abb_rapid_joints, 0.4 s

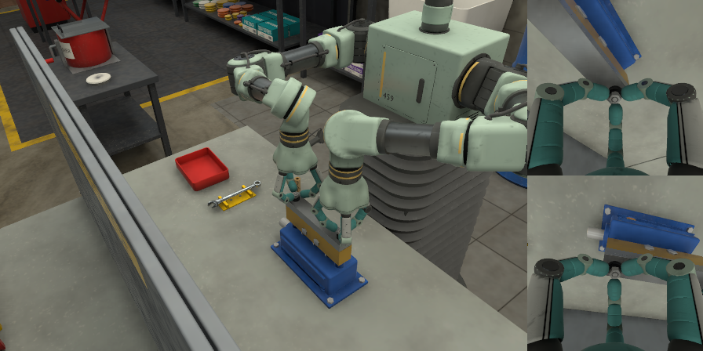R joints 90 8 -80 92 -134 125 149, 468 34 164, 0 0 -100, 31 95 0, 18, tips 0 -17 132, 15 8 132, -15 8 132. L joints 111 39 -110 110 -105 94 -147, 467 185 165, 0 -1 -100, -100 10 0, 18, tips 0 17 132, 15 -8 132, -15 -8 132. Torso joints 325. Base. Camera 893 621 777, -40 -69 -60, -83 55 -7
T_ROB_R: MoveAbsJ [89.8,7.8,-79.6,92.4,-133.8,124.8,148.9], vmax, fine, tool0;
T_ROB_R: g_MoveTo 18.3;
T_ROB_R: Set_thumb [0.0,-17.1,131.8];
T_ROB_R: Set_index [15.0,8.3,132.3];
T_ROB_R: Set_middle [-15.2,7.8,132.0];
T_ROB_L: MoveAbsJ [111.3,39.0,-109.8,109.6,-104.6,94.2,-147.4], vmax, fine, tool0;
T_ROB_L: g_MoveTo 18.3;
T_ROB_L: Set_thumb [0.0,17.1,131.7];
T_ROB_L: Set_index [14.7,-8.3,131.9];
T_ROB_L: Set_middle [-15.5,-8.1,132.0];
Set_torso [325.0];
Set_base [0.0,0.0,0.0];

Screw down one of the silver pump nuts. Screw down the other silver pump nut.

T_ROB_R: MoveAbsJ [94.8,8.3,-86.4,92.2,-123.6,115.4,100.2], vmax, fine, tool0;
T_ROB_R: g_MoveTo 18.9;
T_ROB_R: Set_thumb [0.0,-17.9,132.6];
T_ROB_R: Set_index [15.0,8.6,132.7];
T_ROB_R: Set_middle [-15.4,9.0,132.2];
T_ROB_L: MoveAbsJ [108.6,39.5,-105.7,109.4,-107.9,98.4,-94.7], vmax, fine, tool0;
T_ROB_L: g_MoveTo 19.3;
T_ROB_L: Set_thumb [0.0,17.6,132.5];
T_ROB_L: Set_index [15.1,-9.0,132.9];
T_ROB_L: Set_middle [-15.4,-9.1,133.0];
Set_base [0.1,0.1,0.0];
